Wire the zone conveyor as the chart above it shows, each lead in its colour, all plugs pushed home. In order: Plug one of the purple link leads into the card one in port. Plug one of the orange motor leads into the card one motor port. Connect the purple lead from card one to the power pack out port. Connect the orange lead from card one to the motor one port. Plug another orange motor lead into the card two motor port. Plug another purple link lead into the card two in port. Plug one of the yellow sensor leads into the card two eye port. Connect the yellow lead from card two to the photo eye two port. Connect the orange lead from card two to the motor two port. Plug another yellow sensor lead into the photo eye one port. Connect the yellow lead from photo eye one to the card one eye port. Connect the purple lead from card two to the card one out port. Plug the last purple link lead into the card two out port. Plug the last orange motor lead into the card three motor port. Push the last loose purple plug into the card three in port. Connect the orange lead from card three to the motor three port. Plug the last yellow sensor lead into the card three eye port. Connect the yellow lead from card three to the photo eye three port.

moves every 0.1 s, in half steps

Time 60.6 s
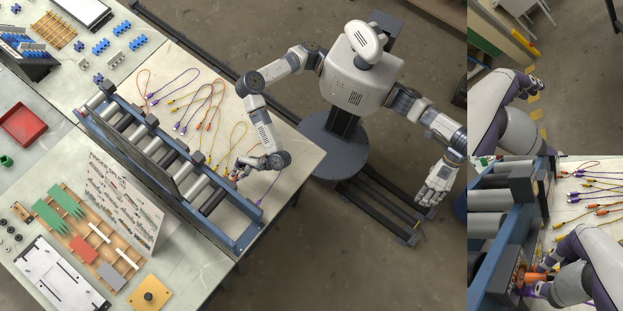C567 R483940409448573456435500576002t514533625i518556627m507545563r490543556l478542551e499883484 L646867372500600500552500585096t515512623i521394624m504394625r487393622l472396602e708882411

Rt505520493i502476489
Rt506523492i504476489
Rt506525491i505476489
hold
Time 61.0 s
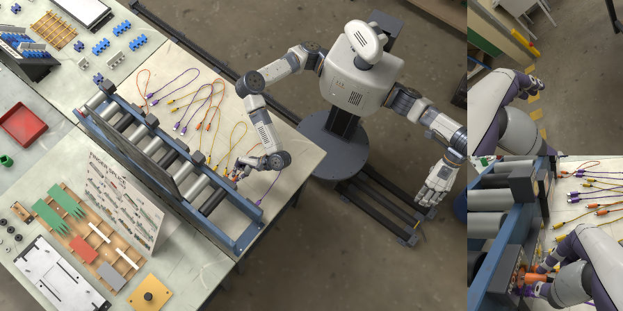C567 R483940409448573455435500576003t514532625i516554626m507545563r490543556l478542551e499883484 L646867372500600500552500585096t515512623i521394624m504394625r487393622l472396602e708882411

Rt507528489i505472487
Rt508534485i507467483
R497502496i507466482
R496502494t508534484
R496502494i507466481
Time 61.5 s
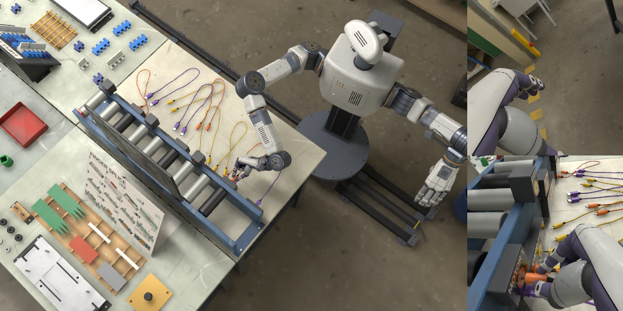C567 R483940409448573456435500576002t514533625i516555626m507545563r490543556l478542551e499883483 L647867372500600500552500585096t515512623i521394624m504394625r487393622l472396602e708882411

R497504492
R495504491
hold
R495502491
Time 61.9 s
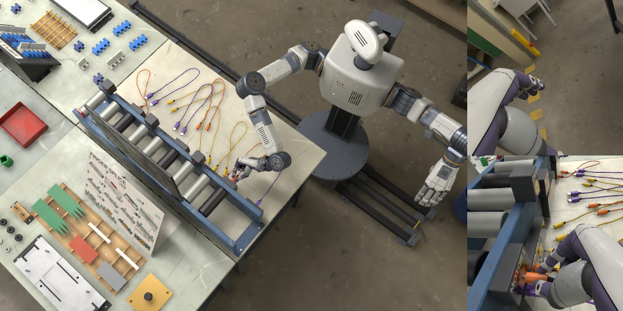C567 R483940408448573456435500576001t514534624i516555626m507545563r490543556l478542551e499883483 L647867372500600500552500585096t515512623i521394624m504394625r487393622l472396602e708882411

R493502490
hold
R493504490
hold
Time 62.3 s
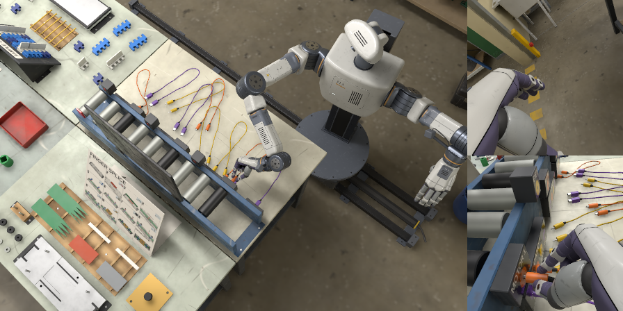C567 R483940408448573456435500576001t514534624i516555627m507545563r490543556l478542551e500883483 L647867372500600500552500585096t515512623i521394624m504394625r487393622l472396602e708882411

Rt509532486
hold
Rt509535483i508461477
Rt510537481i509460475
R494504489t510538481i509459475
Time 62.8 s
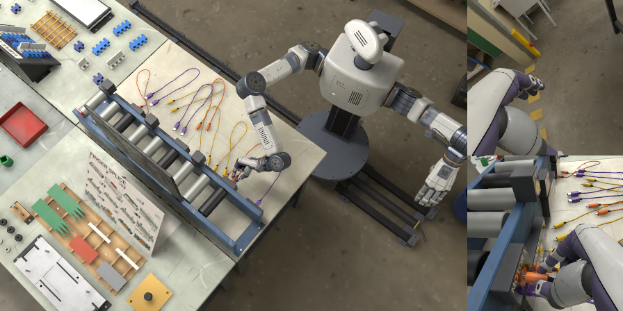C567 R483940408448573456435500576001t514534624i516555626m507545563r490543556l478542551e500883483 L647867372500600500552500585096t515512623i521394624m504394625r487393622l472396602e708882411

Ri509460476
R494504489
R493504488
R492504485
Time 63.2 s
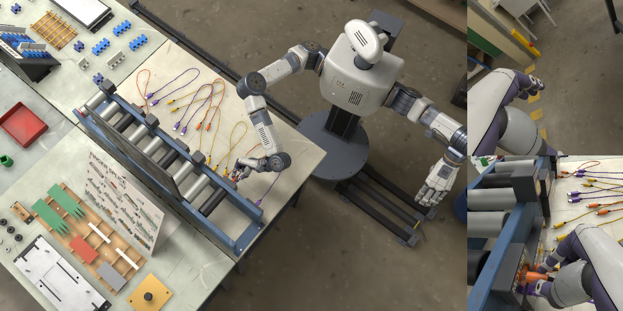C567 R483940408448573456435500576001t514534624i516555626m507545563r490543556l478542551e500883482 L647867372500600500552500585096t515512623i521394624m504394625r487393622l472396602e708882411

hold
R492506485
R493506486
R493504488
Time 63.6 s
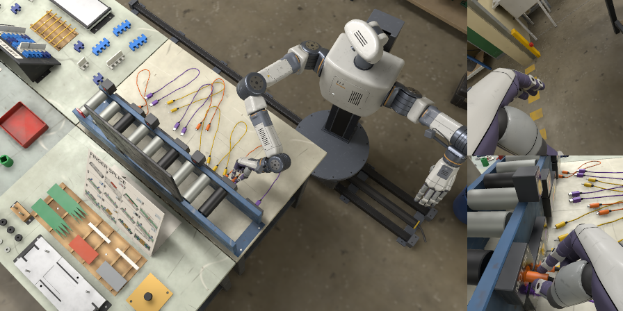C567 R483940407448573456435500576001t514535624i516556627m507545563r490543556l478542551e500884482 L647867372500600500552500585096t515512623i521394624m504394625r487393622l472396602e708882411

hold
R491506487
R492506485
hold
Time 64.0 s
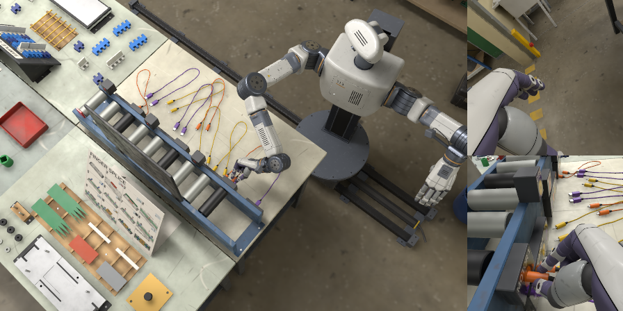C567 R482940407448573456435500576000t514535624i516556627m507545563r490543556l478542551e500884481 L647866372500600500552500585096t515512623i521394624m504394625r487393622l472396602e708882411

hold
R496504494t508528488i507467484
R500500500t503510497i502488496
R500500500500500500500t500499500i500501500
R500498500t500497500i500503500
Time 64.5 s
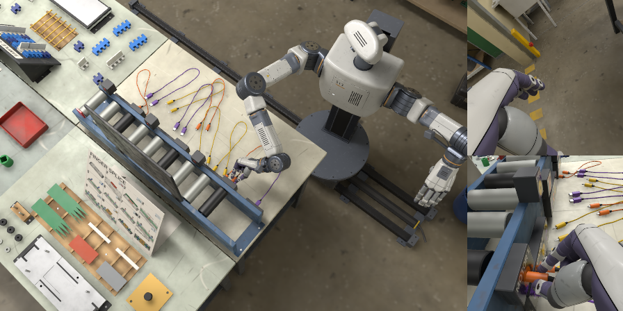C567 R483940407448573456435500576002t514534624i516557627m507545563r490543556l478542551e500883482 L646867372500600500552500585096t515512623i521394624m504394625r487393622l472396602e708882411

R505488504t500496500i500504500
R505476513t501491500i499510498m500499505r500500503l500499504
R496476538500496500500t501495500i499508498m500499504r500499504l500499503
R481484564501492498500t501499500i499504499m500499507r500498507l501498506
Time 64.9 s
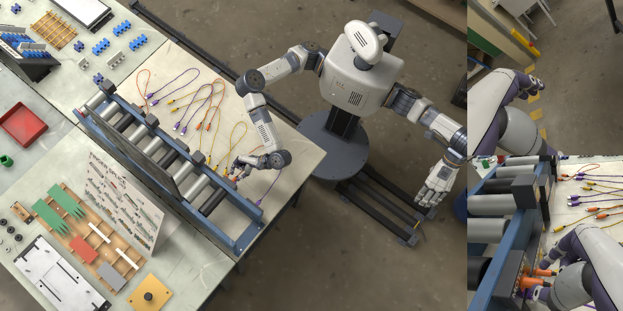C567 R483936410449573455434500575013t514527624i515566625m507544566r490542558l478541554e498881486 L647867371500600500552500585096t515512623i521394624m504394625r487393622l472396602e708882411

R463502584503490499500m500500504r500499504l501499503
R449520593504488497500i500498500m500501504r500501503l500500503
R443530597504486497500m500500502r500500502l500500502
R444530595504486497500m499500502r500500502
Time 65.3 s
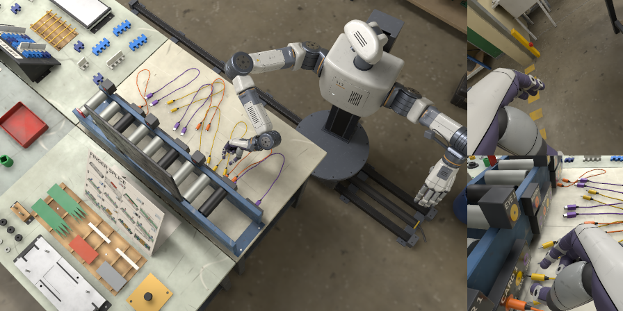C567 R475938427453575453429499570012t515528624i515566625m507544571r490542563l478540557e487880507 L646867372500600500552500585096t515512623i521394624m504394625r487393622l472396602e708882411

R443530597504486497500m499500502
R444530595504488497500m500500502r500500501l501500501
R444530595503488499500m500500502r500499501e478546631
R446530596503486499500e487566640
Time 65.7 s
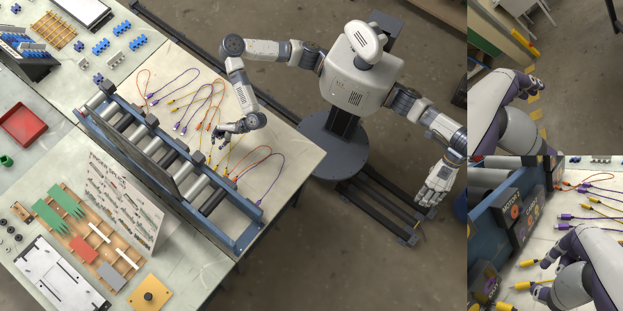C567 R462945450460577450421499561011t515528624i515566625m506544573r490541565l479539559e480887534 L646867372500600500552500585096t515512623i521394624m504394625r487393622l472396602e708882411

R444530595504486497500r500499501e502570638
R443530597504486497500e517572638
R445528594501486498500e531570632
R445530594501488498500
